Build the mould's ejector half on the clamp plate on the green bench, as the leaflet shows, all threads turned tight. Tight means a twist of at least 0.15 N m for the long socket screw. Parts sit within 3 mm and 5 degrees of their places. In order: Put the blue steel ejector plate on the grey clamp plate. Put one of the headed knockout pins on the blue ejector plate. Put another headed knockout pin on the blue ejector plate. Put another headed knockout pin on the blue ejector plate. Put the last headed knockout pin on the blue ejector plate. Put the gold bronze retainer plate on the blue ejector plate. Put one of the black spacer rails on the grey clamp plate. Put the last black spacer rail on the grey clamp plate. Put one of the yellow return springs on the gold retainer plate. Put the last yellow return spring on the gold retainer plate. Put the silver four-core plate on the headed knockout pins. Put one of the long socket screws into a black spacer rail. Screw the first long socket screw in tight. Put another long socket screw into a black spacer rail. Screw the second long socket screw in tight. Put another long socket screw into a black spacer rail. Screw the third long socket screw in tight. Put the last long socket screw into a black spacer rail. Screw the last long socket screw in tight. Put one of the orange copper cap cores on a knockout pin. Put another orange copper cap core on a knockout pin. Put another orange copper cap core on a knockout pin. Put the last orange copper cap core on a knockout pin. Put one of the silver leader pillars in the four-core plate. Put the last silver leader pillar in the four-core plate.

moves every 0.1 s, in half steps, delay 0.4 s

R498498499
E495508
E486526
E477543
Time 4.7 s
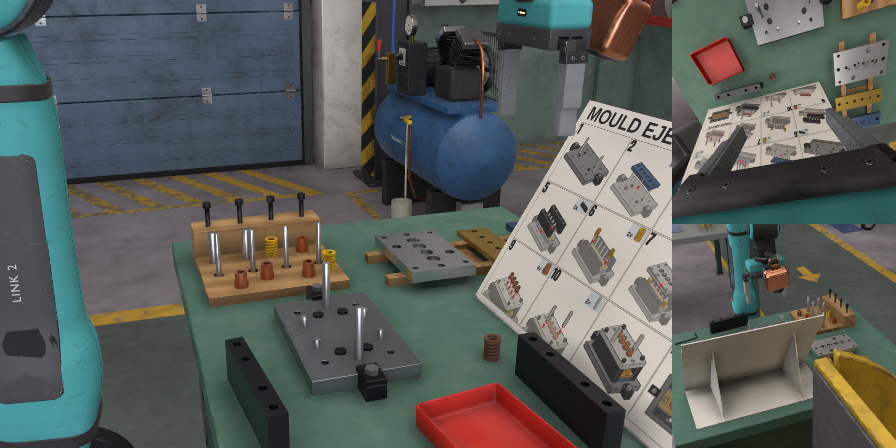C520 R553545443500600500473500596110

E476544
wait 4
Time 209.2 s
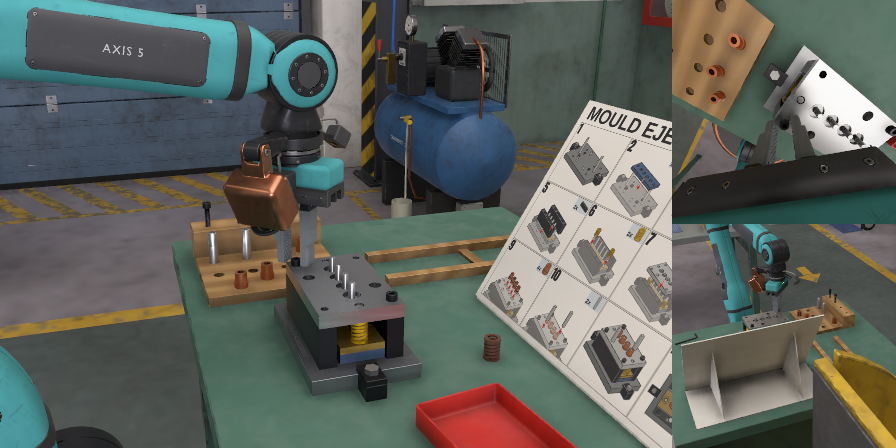C520 R486590454499600500594501467021

R500500500503370499500
R500498500501370498500
R497498500500368500500
R497498499500368500500
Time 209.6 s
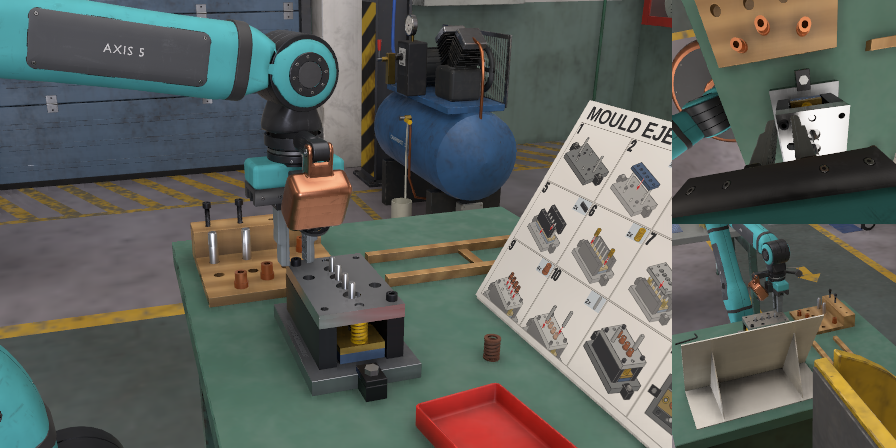C520 R486590454499600500593501536021

R498498501500368500500
R500498500502370500500
R500498500502370500500
R500498498502368500500
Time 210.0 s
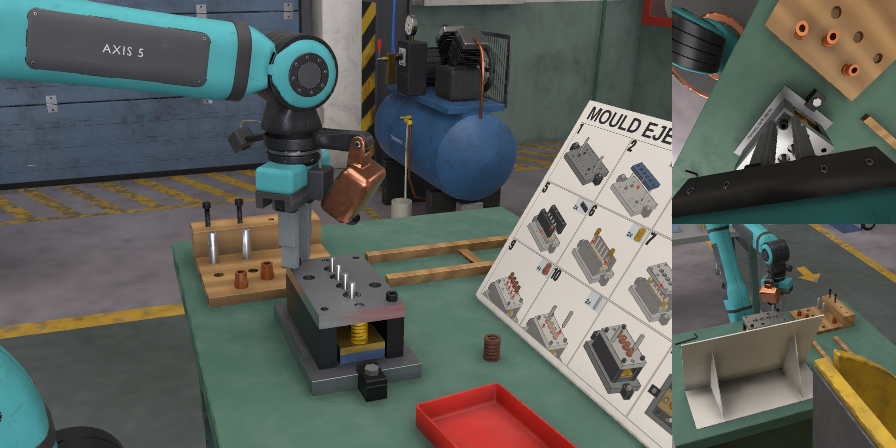C520 R486590454499600500529501596021

R498500499502368501500
R498500499502368501500
R499500501500370500500
R500498500500370500500
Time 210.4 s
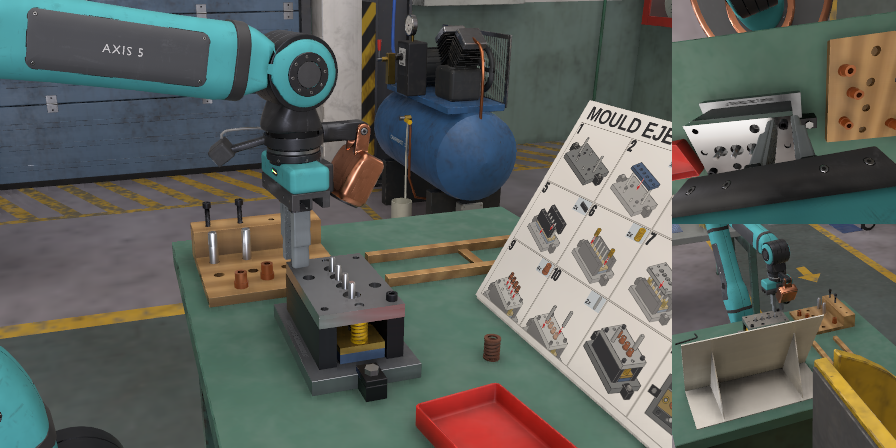C520 R486590454500600500451500587021

R500498500500368500500
R500498498500368502500
R498498500502368502500
R498498499502370501500
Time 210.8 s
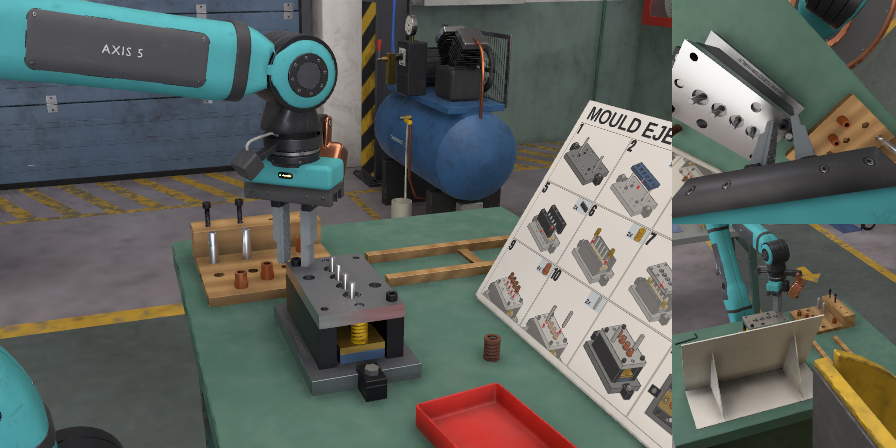C520 R486590454500600500403500525021

R500498500502370501500
R500498500500384500500
R500500500500456500500
R498500501500542500479
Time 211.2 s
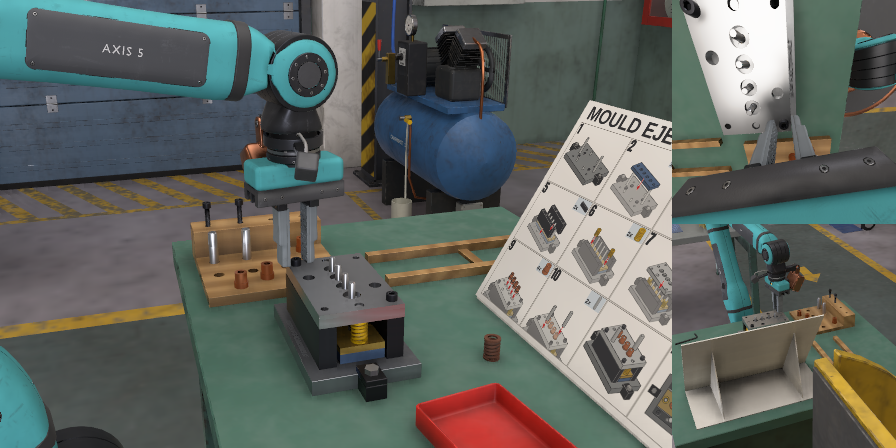C520 R486590454499600500415499447021

R498500501500604500500
R500498500498626501500
R500498500497630500500
R500498500498630499500
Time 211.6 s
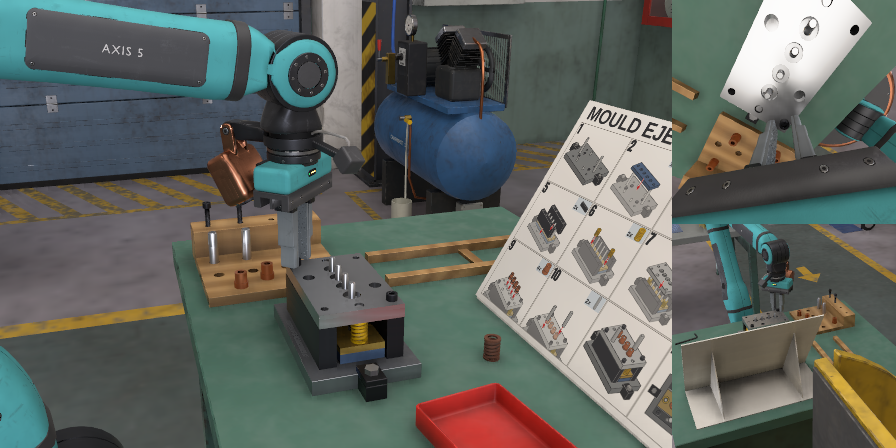C520 R486590454500600500453500412021

R500498500499630497500
R498498500500630498500
R498498500500630498500
R498498500500630498500
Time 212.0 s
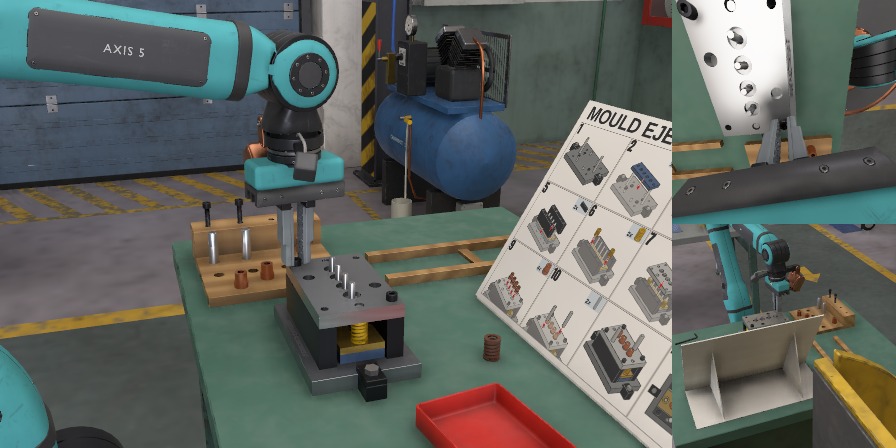C520 R486590454499600499405499467010

R498498501500628500500
R498498501500628500500
R499498501500628500500
R497498500498630499500
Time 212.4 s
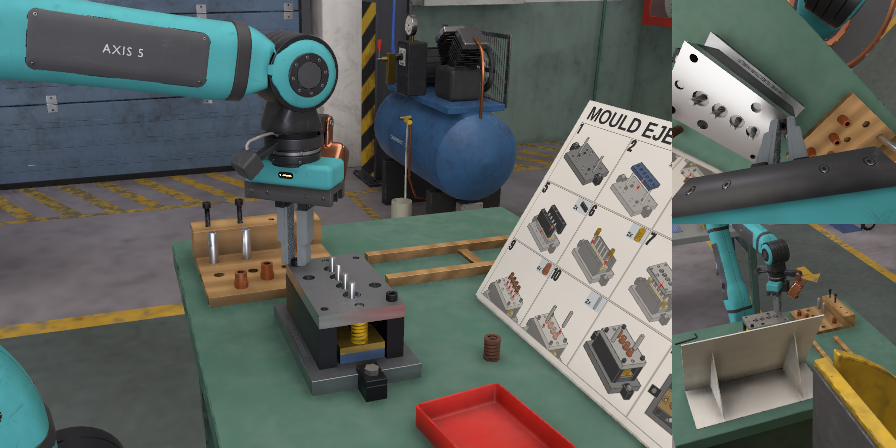C520 R486590454499600500411500545010

R498498499498630499500
R498498500498630500500
R498498500498630500500
R498498500498630500500
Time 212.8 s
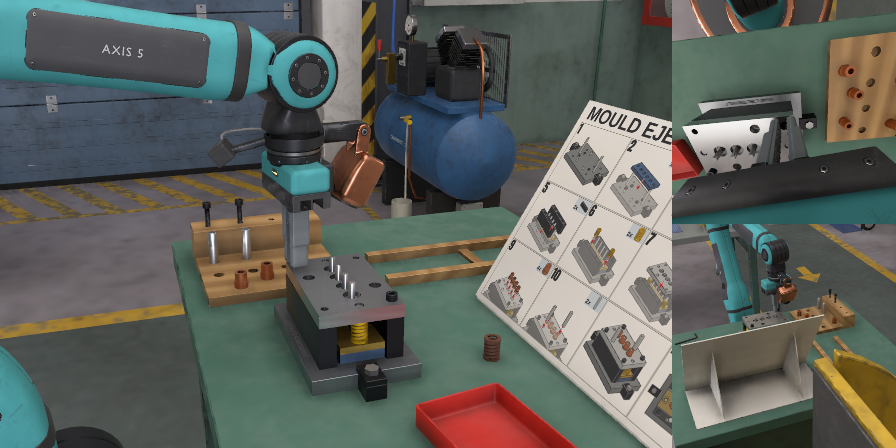C520 R486590453499600500460500592010

R498498501500630500500
R500498500500468500500
hold
hold
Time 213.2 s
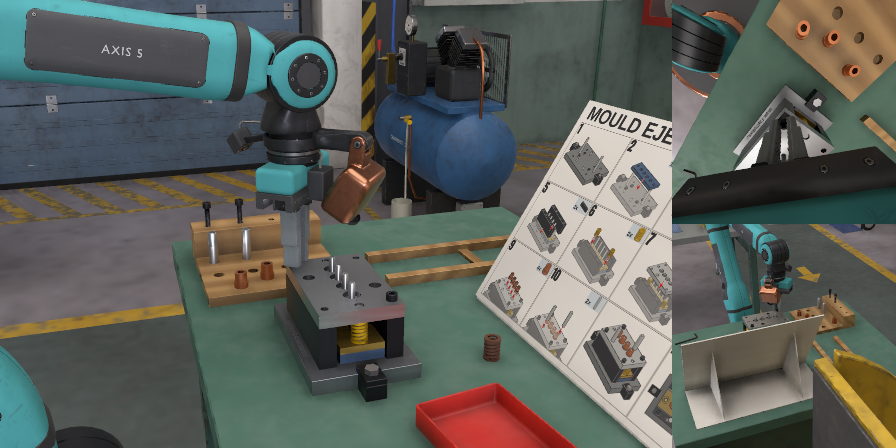C520 R486590453500600500546500589010

hold
hold
R498498501502536499500
R498498501500572500500
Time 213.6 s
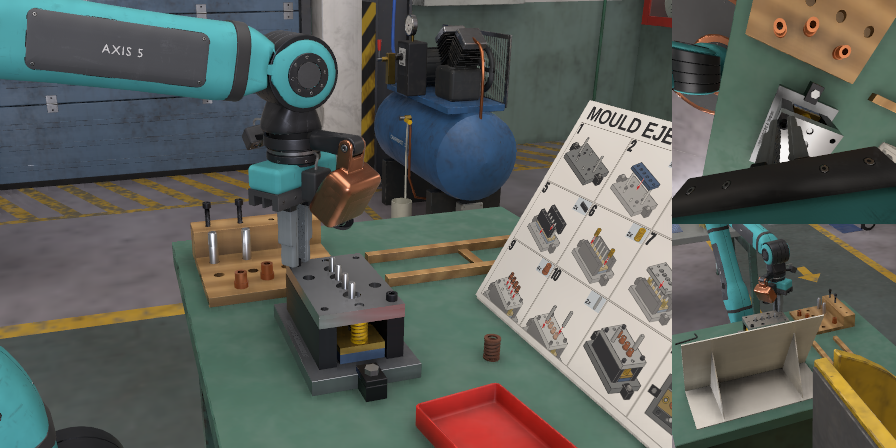C520 R486590453499600500551501586011

R498498501500600500500
R500498500500608500500
R500500500499608499500
R498500499498608499500
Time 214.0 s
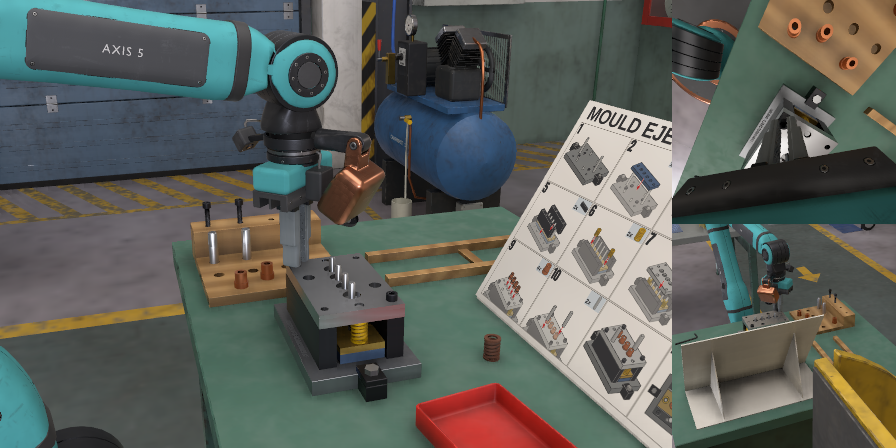C520 R486590453500600500546500589010

R498500499500606500500
R498498499500600500500
R498498500500570502500
hold
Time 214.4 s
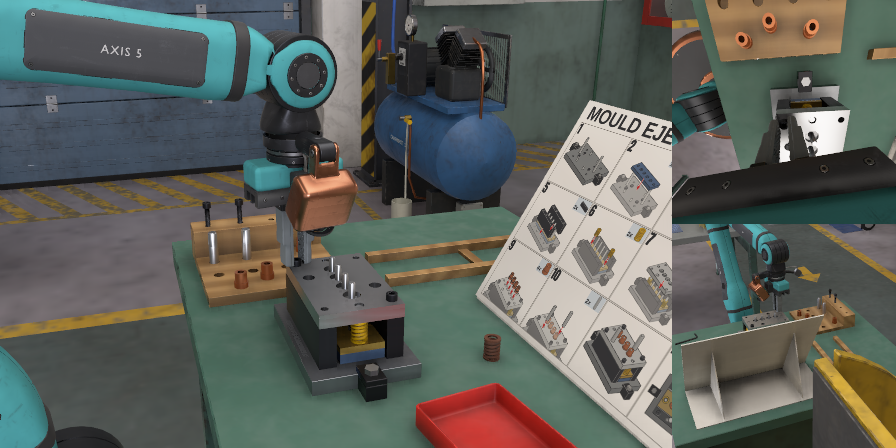C520 R486590453500600500593500537012

R500498500500512500500
hold
hold
R500498500500502500510
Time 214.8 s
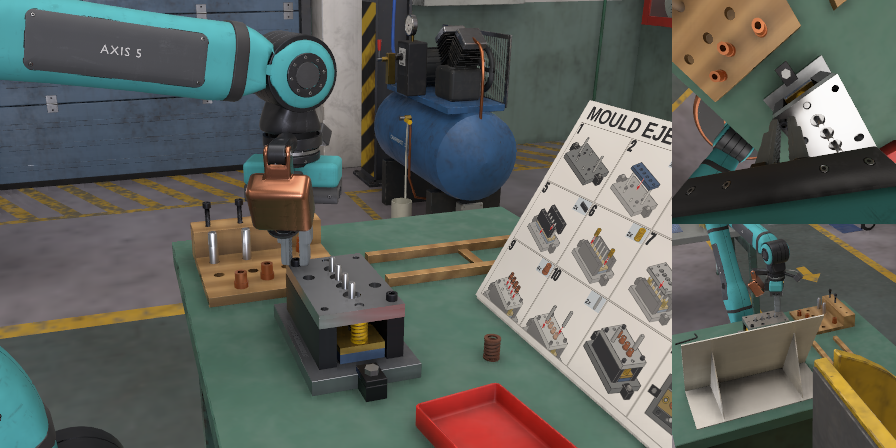C520 R486590453500600500599500485011

hold
hold
R498500500
hold
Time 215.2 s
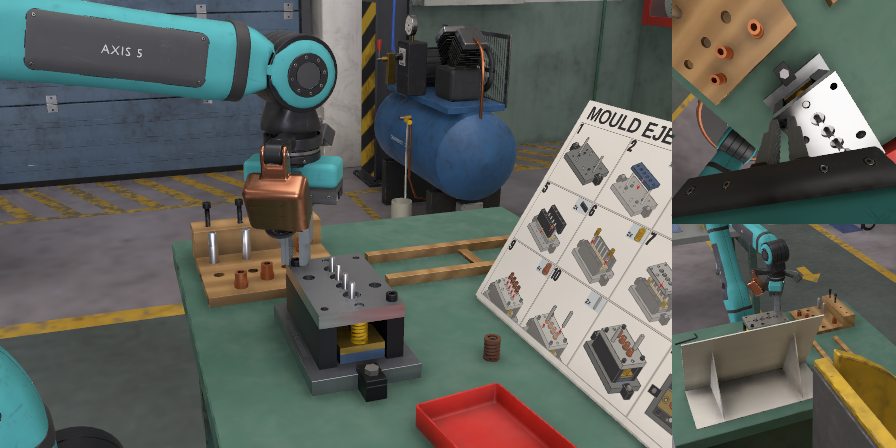C520 R486590453500600500598500483011

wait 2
R498484502500500500504
R494470511500498500500
R483458540500494500500
R470456568500488500500
R459464594500482500500
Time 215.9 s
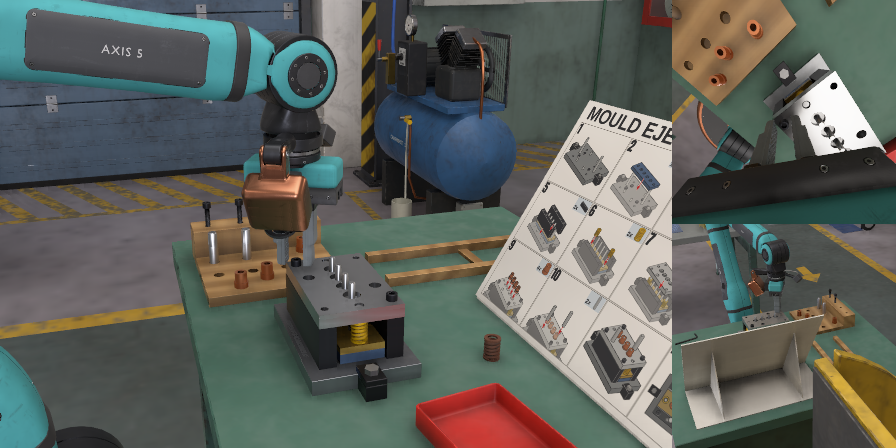C520 R486590453500600500598500482021

R453476606500476500500
R449486615500474500500
R446492621502472502500
R445494624502472502500
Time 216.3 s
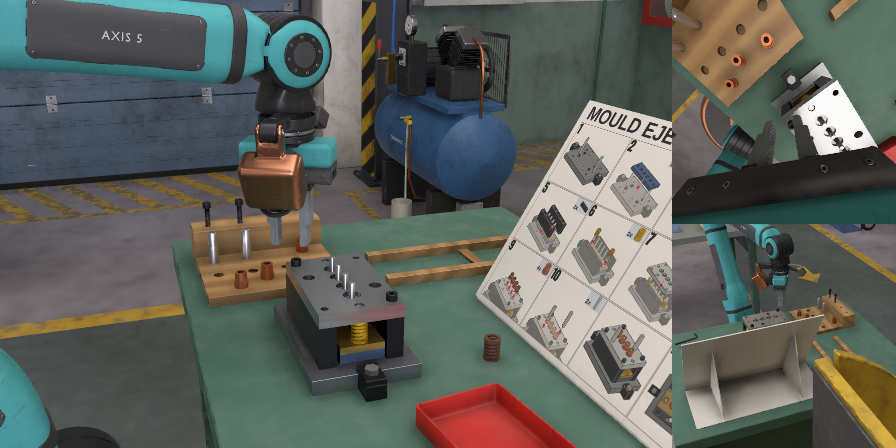C520 R484584459500600500599500485025

R444492626502470502500
R445492626502470500500
R447492622502470500500
R453500609502474500500
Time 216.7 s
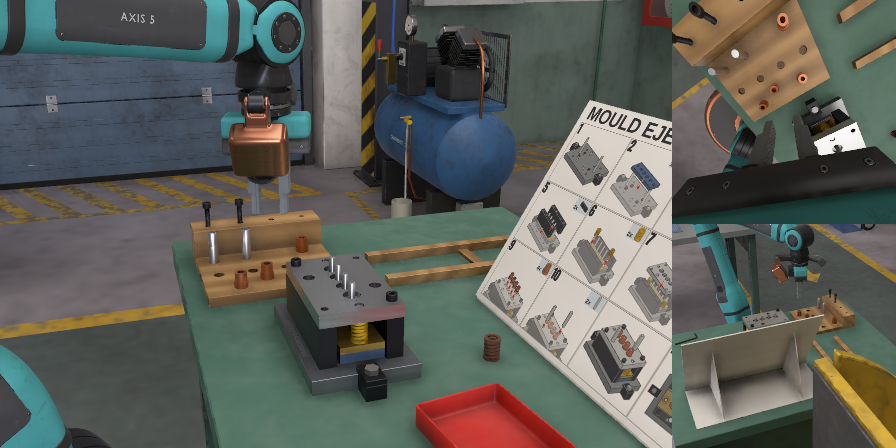C520 R476581479501600499600499500025

R459506590502478502500
R470514563502484502500
R482518537502490500500
R492514514502494501500
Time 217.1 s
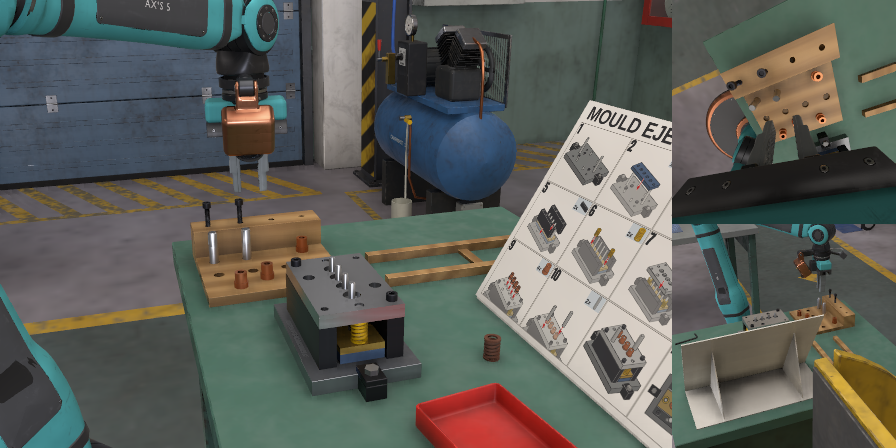C520 R466580500501600499598499518025

hold
R498500499
hold
hold
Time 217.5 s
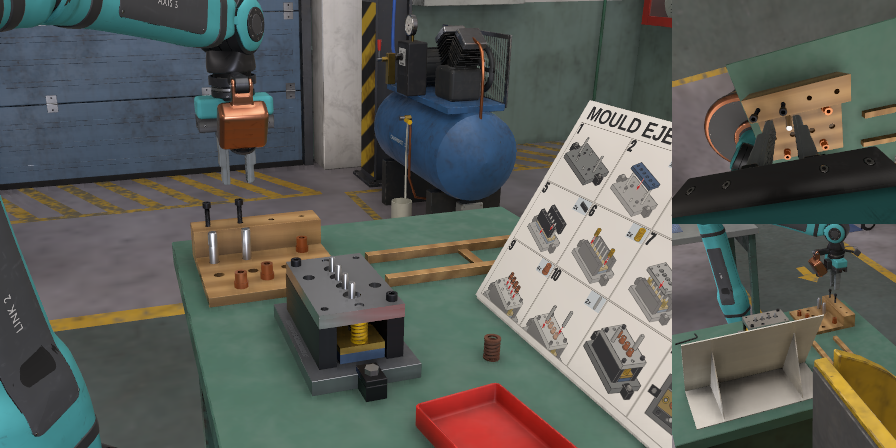C520 R461581513500600499596500528025

R498506499
R498516499
R498526499
R500532500
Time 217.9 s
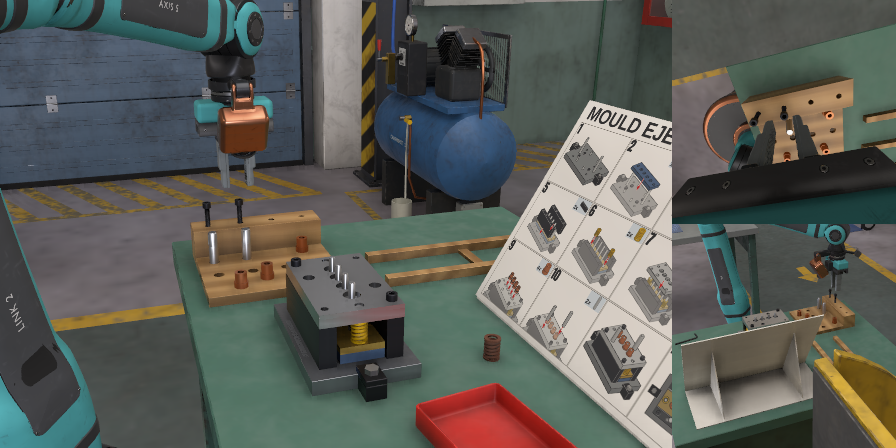C520 R461583514500600500596500529025

R501528498
R499520497
R498510499
hold
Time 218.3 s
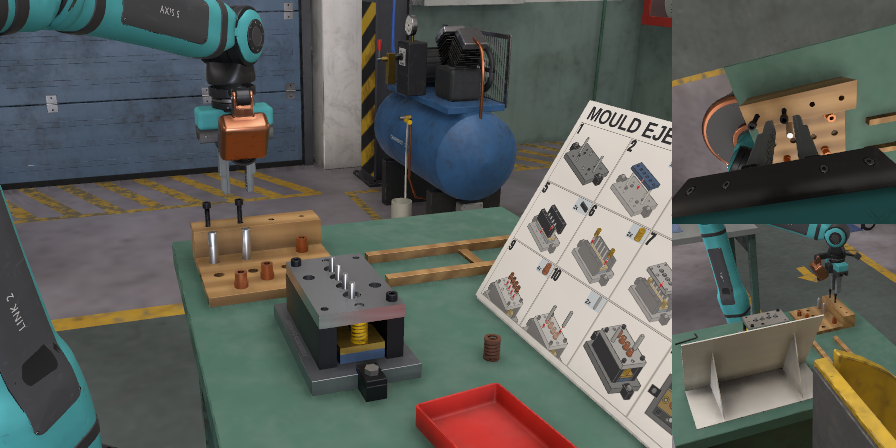C520 R461585514500600500596500529025

hold
hold
R499498497500500500475
hold
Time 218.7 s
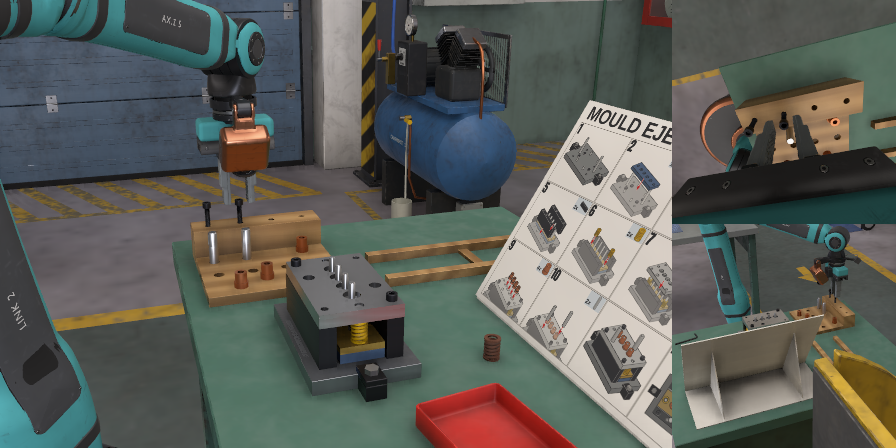C520 R461590514500600500596500529025

hold
hold
hold
hold
R498484499
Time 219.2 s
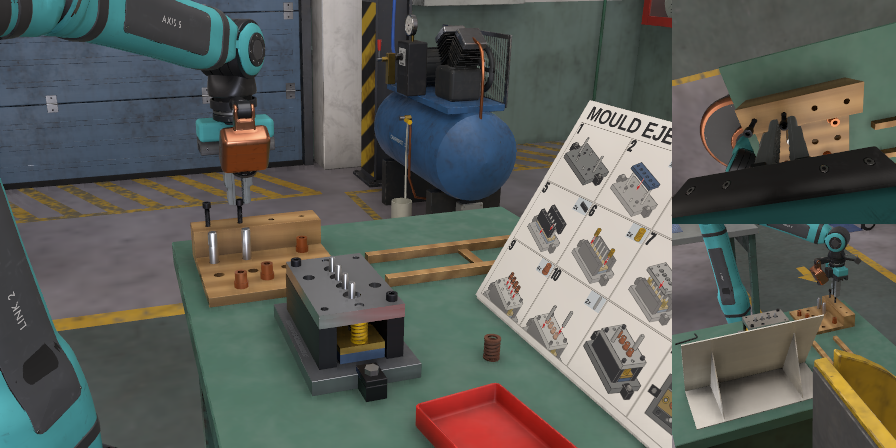C520 R461590514500600500596500529011

R498466499
R498436499
R499412497
R500404494
R502412486
R515432459
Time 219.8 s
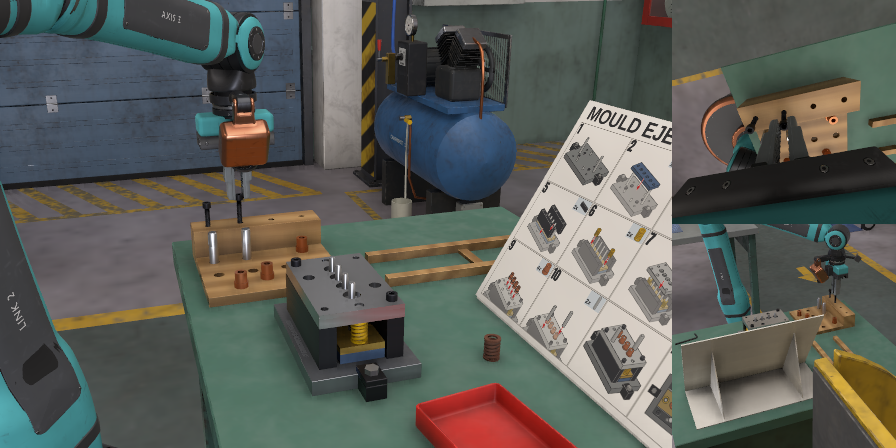C520 R461588514500600500596500529011

R527450427
R539470397
R541482381
R545490376
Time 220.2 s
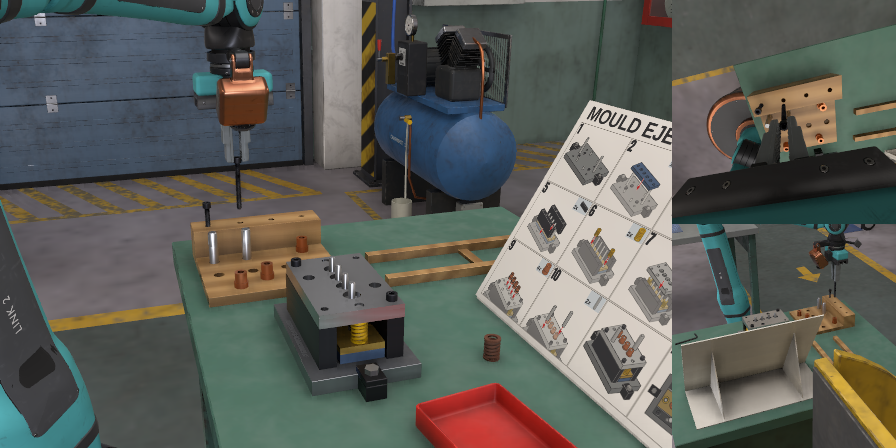C520 R461571513500600500596500530011

R545492376
R547492376
R545494376
R545492378
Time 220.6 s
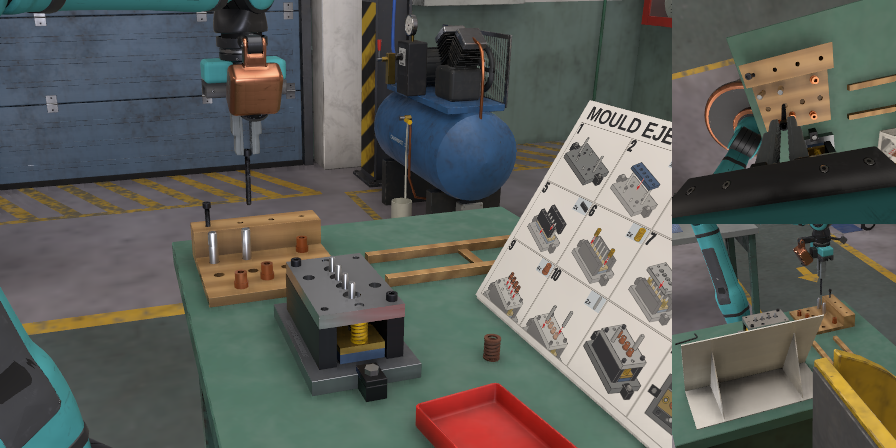C520 R468566495499600500596500530011

R543494383
R542494387
R541494389
R542494392
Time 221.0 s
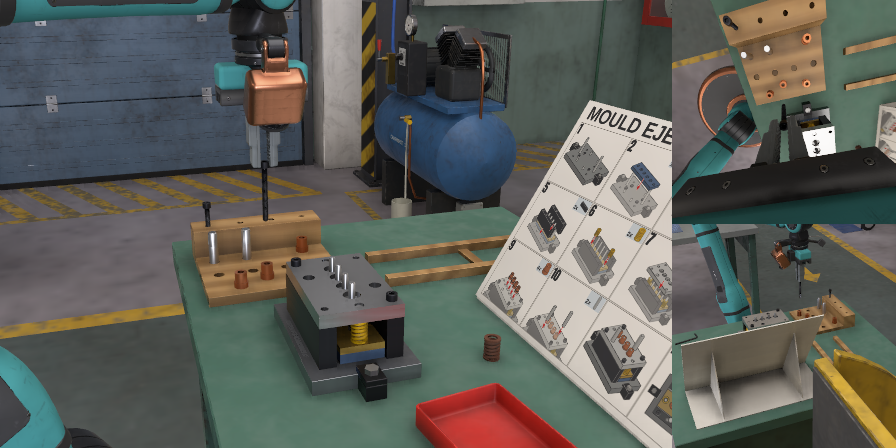C520 R476565474499600501595500530011

R542494392
R542494392
R540496391
R539500395
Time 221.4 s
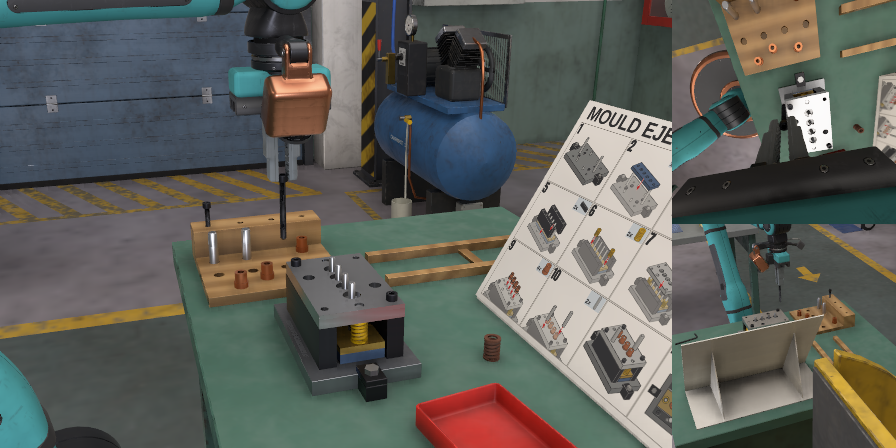C520 R484564454500600501596500530011

R535514408
R528524425
R517530453
R508528475
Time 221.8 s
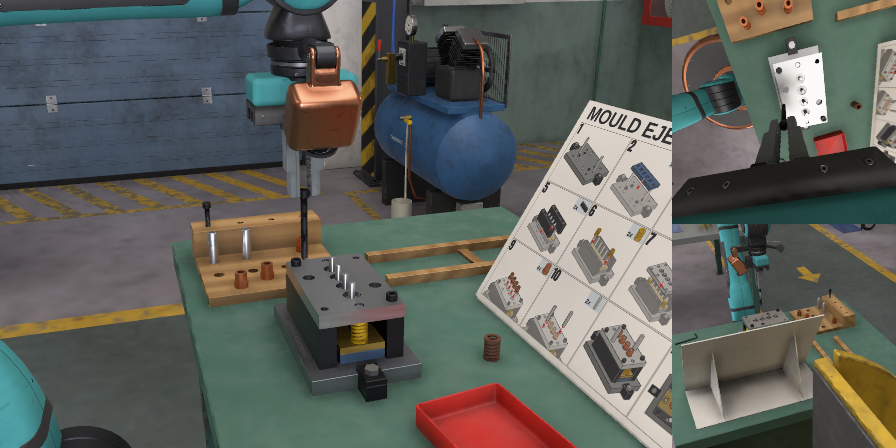C520 R491563435500600501596500530011

hold
R501508498
hold
hold
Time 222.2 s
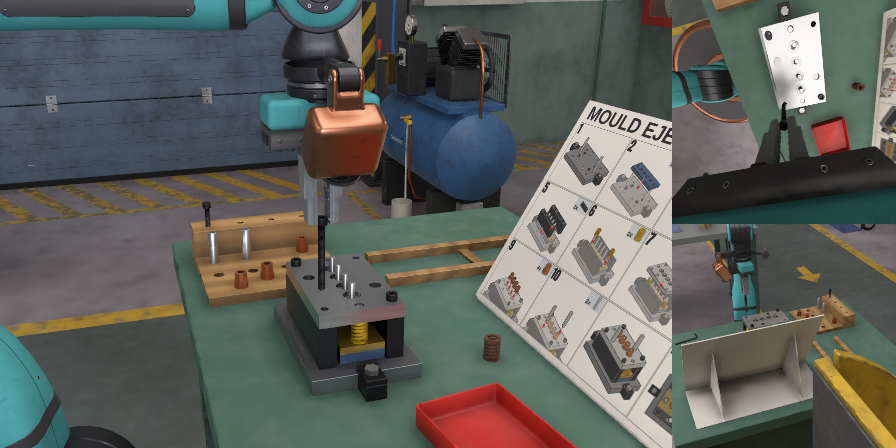C520 R495567423500600500596500529011

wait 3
R501500498
R501504498
R501508498
R500510500
R500512500
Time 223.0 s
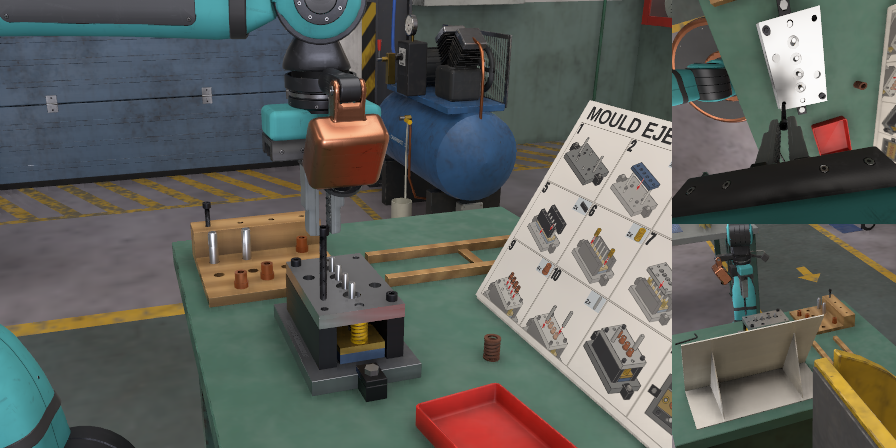C520 R495568423500600500596500530011

R500512500
R498512499
R498512499
R498512499
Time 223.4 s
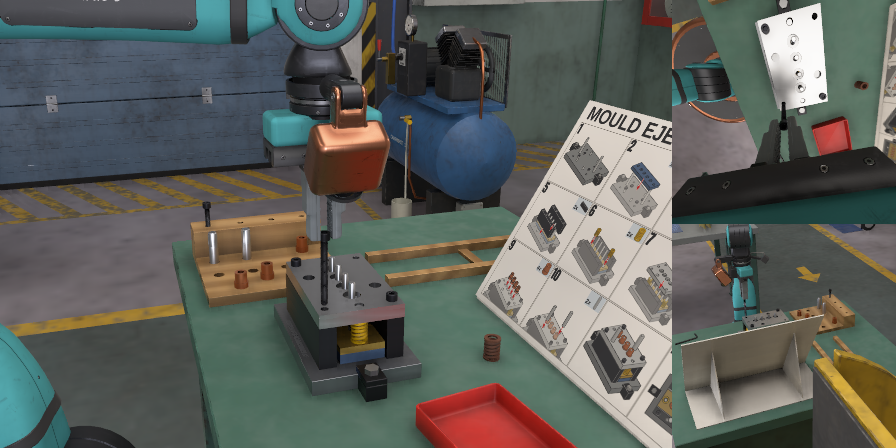C520 R496570423500600500596500530011

R500514500
R500512500
R498512499
R498512499
